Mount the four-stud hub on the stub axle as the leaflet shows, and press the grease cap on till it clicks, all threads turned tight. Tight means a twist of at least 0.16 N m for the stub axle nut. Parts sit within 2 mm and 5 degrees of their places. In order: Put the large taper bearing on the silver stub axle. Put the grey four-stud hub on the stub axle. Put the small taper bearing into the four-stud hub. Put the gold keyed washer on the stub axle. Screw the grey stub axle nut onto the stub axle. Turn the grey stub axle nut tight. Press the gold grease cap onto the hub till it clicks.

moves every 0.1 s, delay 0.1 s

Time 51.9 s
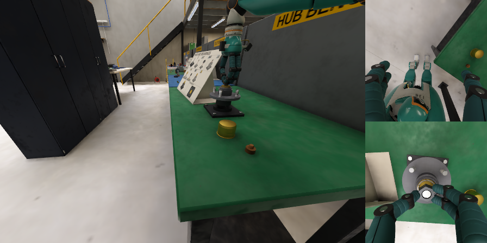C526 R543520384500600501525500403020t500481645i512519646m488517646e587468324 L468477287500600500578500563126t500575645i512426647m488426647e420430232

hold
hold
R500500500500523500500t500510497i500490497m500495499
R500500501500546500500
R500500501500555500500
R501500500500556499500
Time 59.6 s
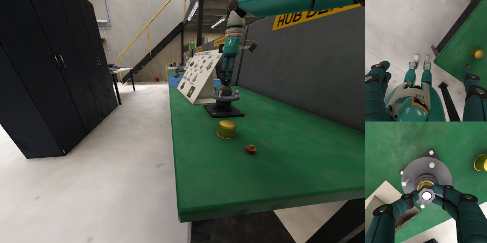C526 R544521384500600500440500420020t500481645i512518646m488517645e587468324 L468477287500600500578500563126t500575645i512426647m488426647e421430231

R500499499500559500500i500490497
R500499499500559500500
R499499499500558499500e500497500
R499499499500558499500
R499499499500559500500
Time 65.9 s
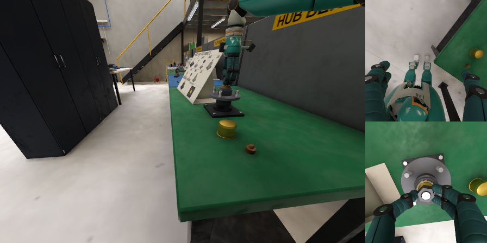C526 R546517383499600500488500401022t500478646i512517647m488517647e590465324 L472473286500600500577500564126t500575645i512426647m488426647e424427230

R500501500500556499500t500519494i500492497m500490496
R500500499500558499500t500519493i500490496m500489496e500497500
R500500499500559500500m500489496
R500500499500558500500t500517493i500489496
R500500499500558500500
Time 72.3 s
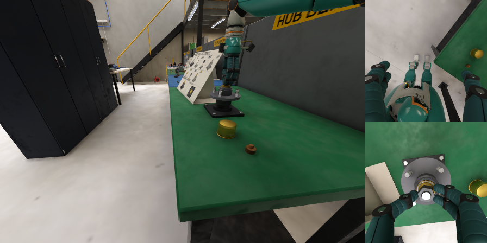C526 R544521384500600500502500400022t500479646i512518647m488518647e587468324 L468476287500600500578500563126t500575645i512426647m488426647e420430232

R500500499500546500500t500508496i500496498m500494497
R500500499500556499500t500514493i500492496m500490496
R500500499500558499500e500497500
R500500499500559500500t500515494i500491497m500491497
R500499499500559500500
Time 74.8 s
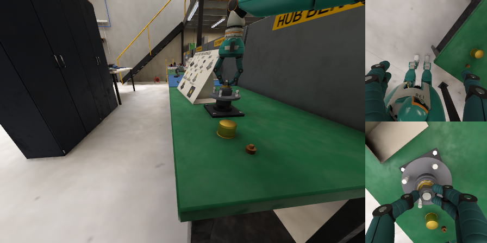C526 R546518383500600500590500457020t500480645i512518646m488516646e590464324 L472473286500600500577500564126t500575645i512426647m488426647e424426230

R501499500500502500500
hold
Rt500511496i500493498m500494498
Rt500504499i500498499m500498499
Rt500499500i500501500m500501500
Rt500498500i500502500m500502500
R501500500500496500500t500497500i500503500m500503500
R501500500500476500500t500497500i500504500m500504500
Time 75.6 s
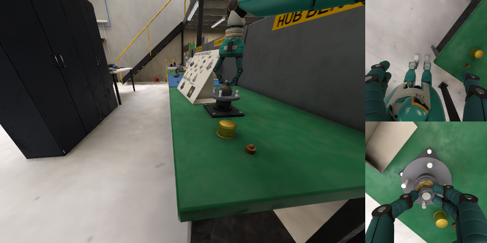C526 R546518383500600500588500453024t500477645i512519646m488518646e590464324 L472473286500600500577500564126t500575645i512426647m488426647e424427230

R500500500500454500500t500494500i500507501m500508501
R499500500500444501500m500508501e500498500
R499500500500442501500t500497500i500505500
R500500500500442501500i500503500
R500500500500442501500
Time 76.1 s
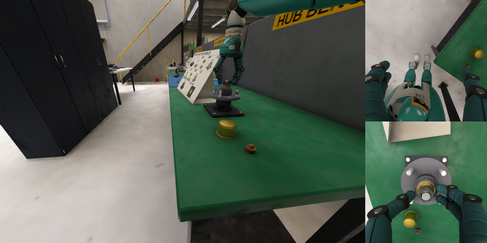C526 R543521384500600500592500538038t500471645i512527646m488527647e587468324 L468476287500600500578500563126t500575645i512426647m488426647e420430232

R500500500500441500500
R500500500500441500500
R500500500500442501500e501497499
R500500500500442501500
R500499500500442501500
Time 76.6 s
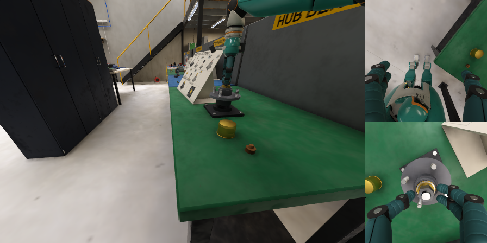C526 R544521384500600500509500600039t500471645i512528646m488527647e587467324 L468476287500600500578500563126t500575645i512426647m488426647e420430232

R500500499500442501500
R500500500500442501500
R500499500500442500500
R500500500500441500500
R500500500500441501500e500498500
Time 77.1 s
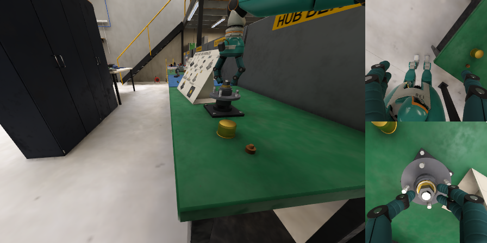C526 R544521384500600500416500554039t500471645i512528646m488527647e587469324 L468476287500600500578500563126t500575645i512426647m488426647e420430232

R500500500500442501500
R500499500500442501500
R500500500500442500500
R500500501500442500500
R500500500500442501500
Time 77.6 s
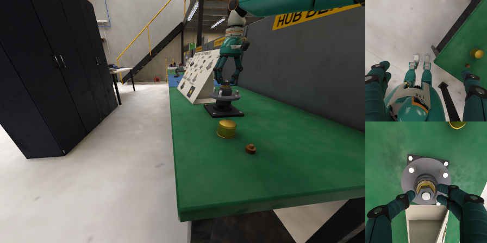C526 R544521384500600500413500450039t500471645i512528646m488527647e587469324 L468476287500600500578500563126t500575645i512426647m488426647e420430232

R500500500500442501500e501497499
R500500500500441501500
R499499500500445501500
R500500500500466500500
R500500500
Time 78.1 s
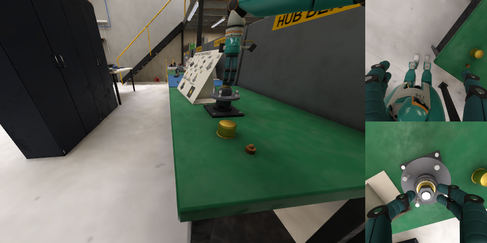C526 R543521384500600499498499400039t500471645i512528646m488527647e587469324 L468477287500600500578500563126t500575645i512426647m488426647e420430232

hold
R500500500500500500500
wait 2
Rt500504500i500496500m500496500
Rt500512500i500488500m500488500
Rt500512500m500488500
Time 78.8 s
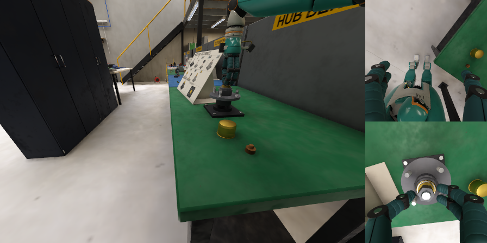C526 R544521384500600499502499400035t500474645i512526646m488525647e587468324 L468476287500600500578500563126t500575645i512426647m488426647e420430232

R500500500500504500500t500510500i500489500m500493500
R500500499500523500500t500504498i500499499m500499499
R500500499500544500500t500513493i500493496m500492495
R500501499500554499500t500522488i500486493m500485493
R500500499500557499500t500523489i500485494e500497500
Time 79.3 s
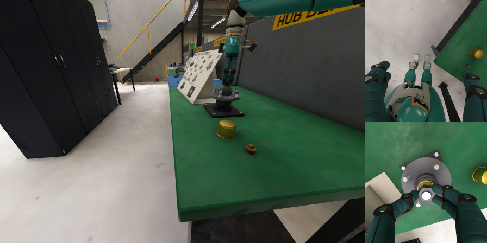C526 R544521384500600500460500408020t500480645i512518646m488517645e587469324 L468477287500600500578500563126t500575645i512426647m488426647e420430232

R500499499500557500500t500524489i500483494m500484494
R500499499500557500500
R499499499500556499500
R499499499500556499500
R499499499500557500500
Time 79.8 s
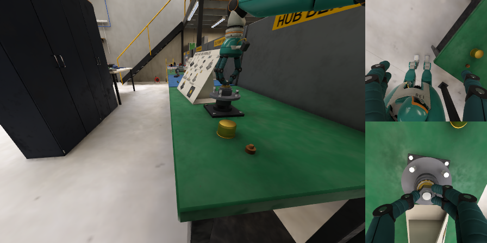C526 R544521384500600500401500489019t500481645i512517646m488516645e587468324 L468476287499600500578500563126t500575645i512426647m488426647e420430232

R499499499500556500500e500497500
R499499500500556499500
R499499500500557499500
R499499500500556499500
R499499500500556499500
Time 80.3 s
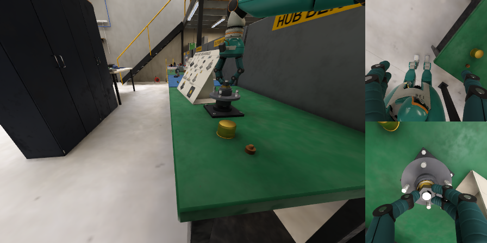C526 R544521384500600499442500581019t500481645i512517646m488516645e587468324 L468477287500600500578500563126t500575645i512426647m488426647e420430232

R499499500500556499500
R499499501500554500500e500497500
R500499501500544500500
R500499501500534499500
R500499501500529499500
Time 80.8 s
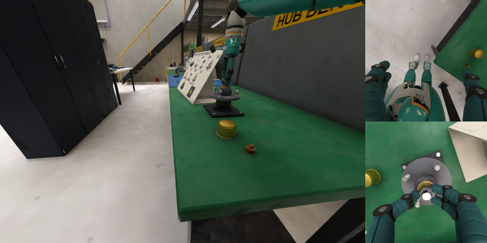C526 R543521384500600500530501595019t500481645i512517646m488516645e587468324 L468476287500600500578500563126t500575645i512426647m488426647e420430232

R500499501500528500500
R500499501500528500500
R500499501500528500500
R500499501500528500500
R501499501500528500500
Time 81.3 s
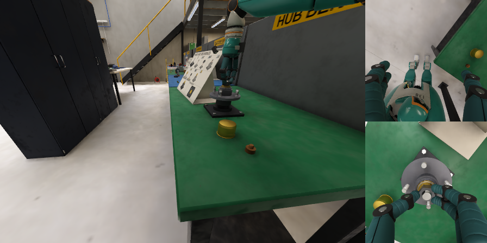C526 R543521384500600500574500567019t500481645i512517646m488516645e587468324 L468476287499600500578500563126t500575645i512426647m488426647e420430232

R501499501500528499500
R501499501500527499500
R501499501500521500500
R501499501500514500500
R500500500500494500500
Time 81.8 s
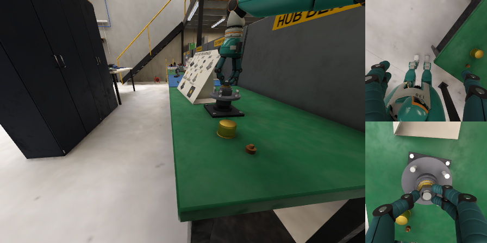C526 R546518383500600499595500531019t500480645i512517646m488516645e590465324 L472473286500600500577500564126t500575645i512426647m488426647e424426230

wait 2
Ri500482492m500485494
hold
Rt500512496i500491497m500492498
Rt500500501i500500501m500499500
Rt500499500i500501500m500501500
Rt500498500i500502500m500503500
Rt500497499i500503500m500504500
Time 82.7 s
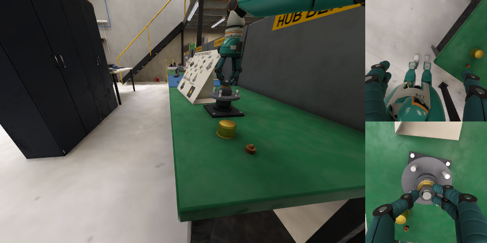C526 R543521384500600500593500537023t500478645i512519646m488517646e587468324 L468476287500600500578500563126t500575645i512426647m488426647e420430232

Rt500492500i500509500m500510500
Rt500489500i500511500m500512500
Rt500493500
hold
R500499500t500496500i500505500m500505500
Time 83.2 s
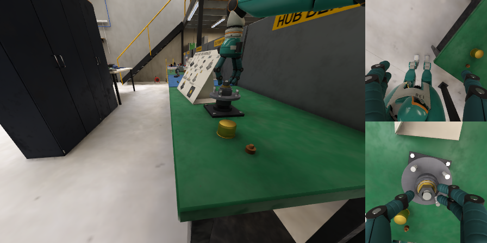C526 R543521384500600500593500537045t500468645i512530646m488530646e587468324 L468476287500600500578500563126t500575645i512426647m488426647e420430232

R500493500t500488500i500512500m500512500
R500485499500499500500t500486500i500514500m500514500
R500475496500495500500
R498470491500491500500m500506500
R496475482500489500500
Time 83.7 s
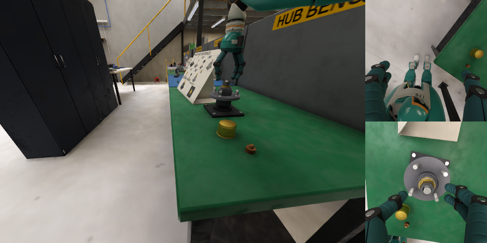C526 R543513382500600500591500541072t500455645i512544646m488544646e588465323 L468476287500600500578500563126t500575645i512426647m488426647e420430232

R494486472500486500500
R492500461500479500500
R490512452499473500500
R489522448499468500500
R489527447499466501500
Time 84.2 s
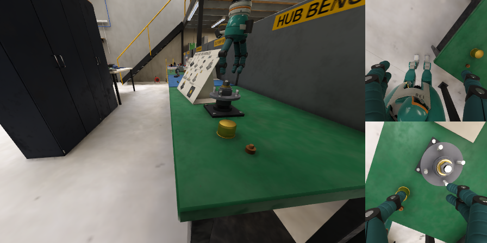C526 R539512363501600500569499573074t500454645i512545646m488545646e598461317 L468476287500600500578500563126t500575645i512426647m488426647e420430232

R489531448499467501500
R490534452499470501500
R491535459499476501500e504501497
R493532469499483500500
R496524482499490500500
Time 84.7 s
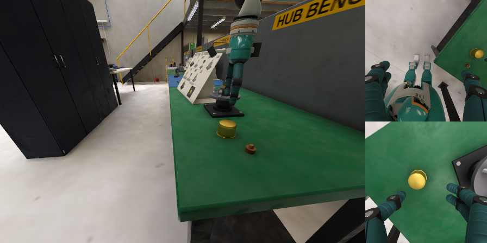C526 R533529338500600501522499598074t500454645i512545646m488545646e603461314 L468476287500600500578500563126t500575645i512426647m488426647e420430232

R499517493499495501500
R500508499
R500502500500500500500
hold
hold
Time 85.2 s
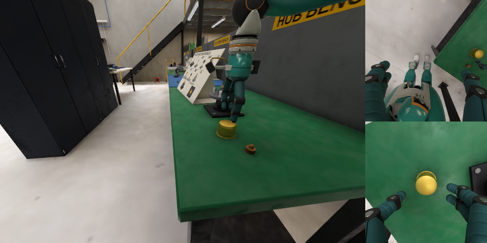C526 R532535335500600500515500599074t500454645i512545646m488545646e603463315 L468476287500600500578500563126t500575645i512426647m488426647e420430232

R499503500t500506500i500495500m500495500
R499507500
R499515500i500495500m500495500
R499521500t500505500i500495500m500495500
R499523500t500505500i500495500m500495500
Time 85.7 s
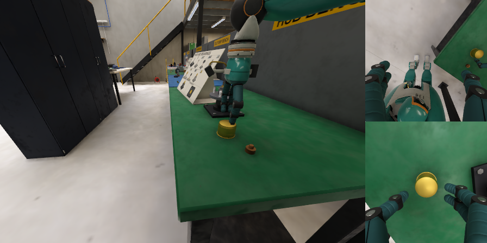C526 R532540335500600500515500599064t500459645i512540646m488541646e602466316 L468476287500600500578500563126t500575645i512426647m488426647e420430232

R500521500t500505500i500495500m500495500
R500516500t500505500i500495500m500495500
R500510500t500505500i500495500m500495500
R500505500t500500501i500495500m500495500
Rt500501500i500499500m500499500
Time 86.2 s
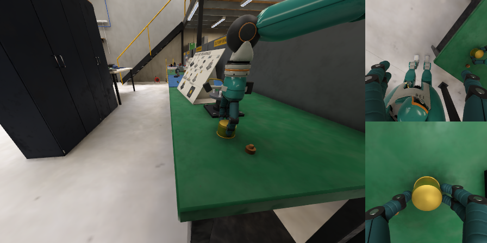C526 R532549335500600500515500599051t500466645i512534646m488534646e601470317 L468476287500600500578500563126t500575645i512426647m488426647e420430232

Rt500511498i500493499m500493499
Rt500522494i500486497m500487497
Rt500527491i500480495m500481495
hold
Rt500526492i500479495m500479495
hold
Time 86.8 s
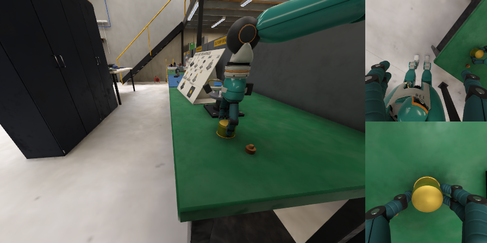C526 R532549335500600500515500599048t500468645i512533646m488533646e601470317 L468477287500600500578500563126t500575645i512426647m488426647e420430232

hold
R500494501
R501486502
R502473508
R504463515
R506457527
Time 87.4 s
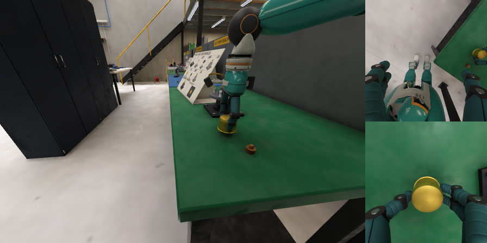C526 R533540337500600500515500599048t500468645i512533646m488533646e602465315 L468476287500600500578500563126t500575645i512426647m488426647e420430232

R508456537
R509458543
R510461546
R511464549
R512467550501500500500
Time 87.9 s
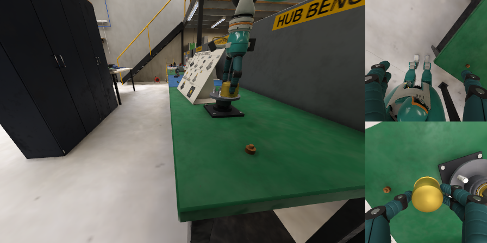C526 R538518359500600499515501599048t500468645i512533646m488533646e598462317 L468477287500600500578500563126t500575645i512426647m488426647e420430232

R511473548
R510481545
R508494535
R505505524
R503512514
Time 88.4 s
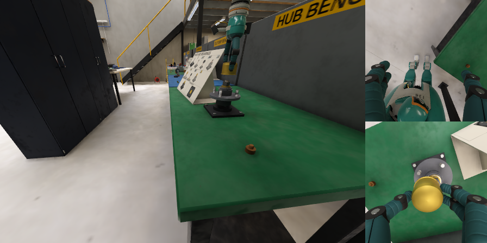C526 R543508381499600499515501599048t500468645i512533646m488533646e587465324 L468477287499600500578500563126t500575645i512426647m488426647e420430232

R501513506
R501509502
hold
hold
hold
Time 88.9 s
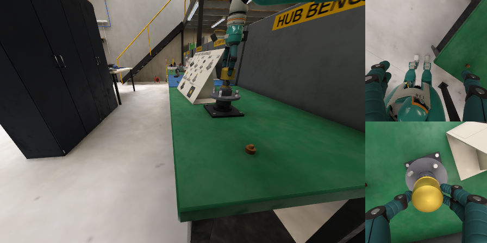C526 R544512384500600500515500599048t500468645i512533646m488533646e587466324 L468476287500600500578500563126t500575645i512426647m488426647e420430232

R500506499e502498499
R499513499
R499515499
R500515500
R500509500
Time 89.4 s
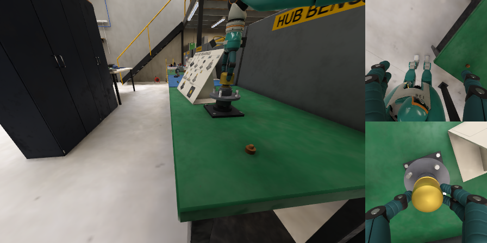C526 R543518383500600500515500599048t500468645i512533646m488533646e587468324 L468477287500600500578500563126t500575645i512426647m488426647e420430232

hold
hold
hold
R500501500
R500502500
R500503500
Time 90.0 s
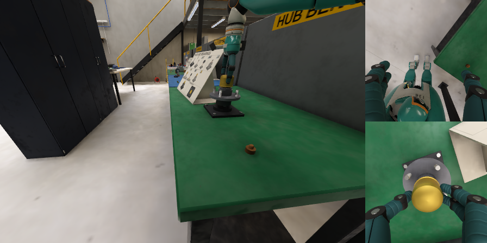C526 R543520383500600500515500599048t500468645i512533646m488533646e588468324 L468477287500600500578500563126t500575645i512426647m488426647e421430232

R500504499
R500506499
R500506500
R500506500
R500505500
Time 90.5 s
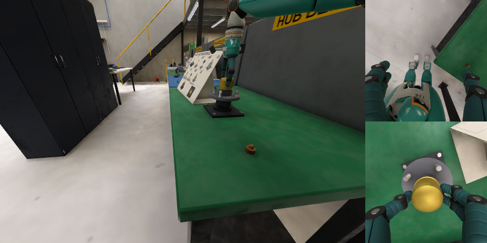C526 R543523383500600500515500599048t500468645i512533646m488533646e588469324 L468477287500600500578500563126t500575645i512426647m488426647e420430232

R500506500
R500508500
R500509500
R500509500
hold
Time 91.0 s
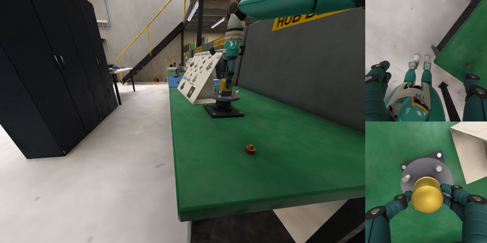C526 R546520383500600501514499599047t500468645i512533646m488533646e591466324 L472473286500600500577500564126t500575645i512426647m488426647e424427230

hold
R500505500
R500502500
R500500500
R500499500
R500499500
hold
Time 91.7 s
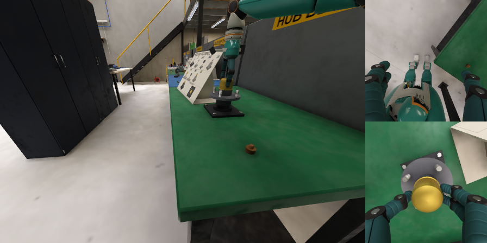C526 R543523383500600500515500599048t500468645i512533646m488533646e588469324 L468476287499600500578500563126t500575645i512426647m488426647e420430232

hold
R500498500
R500497500
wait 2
R500498500t500520495i500484497m500484497
R500499500t500507498i500494499m500495499
Rt500499500i500501500m500501500
Rt500498500i500502500m500502500
Rt500498500i500503500m500503500
R500499499t500497500i500504500m500504500
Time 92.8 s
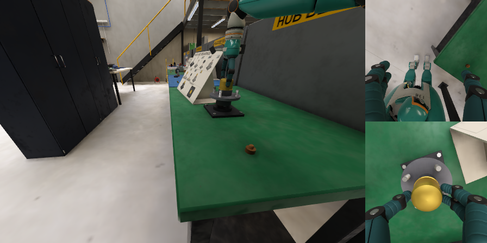C526 R543522384500600501515499599053t500465645i512535646m488535646e588469324 L468476287499600500578500563126t500575645i512426647m488426647e421430232

R500493499t500488500i500511500m500511500
R500484500t500489500
R501470501
R504460502
R512459504i500501500
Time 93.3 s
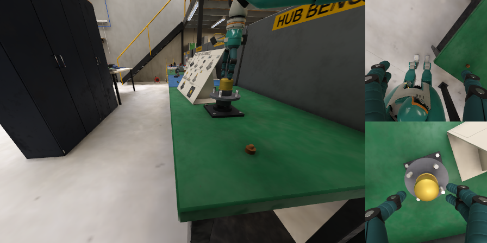C526 R544510384500600500515500599075t500454645i512545647m488545646e587465324 L468477287500600500578500563126t500575645i512426647m488426647e421430232

R522466507
R531476510
R535484511
R529491509
R519494506
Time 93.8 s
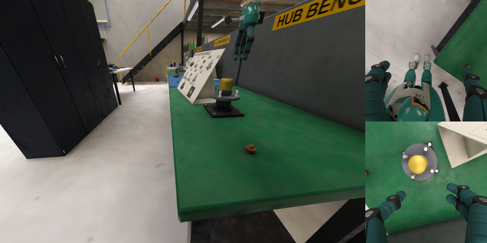C526 R559498388499600500515500599075t500453645i512546647m488545646e588460323 L468477287500600500578500563126t500575645i512426647m488426647e421430232

R509498503
hold
hold
R500500500
hold
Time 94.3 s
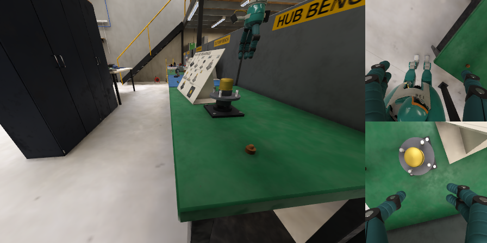C526 R562497389500600500515500599075t500453645i512546647m488545646e588460322 L468477287500600500578500563126t500575645i512426647m488426647e421430232

hold
hold
hold
hold
hold
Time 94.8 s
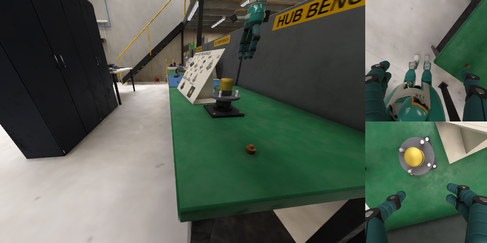C526 R562497389500600500515500599075t500453645i512546647m488545646e588460322 L468477287500600500578500563126t500575645i512426647m488426647e421430232

done
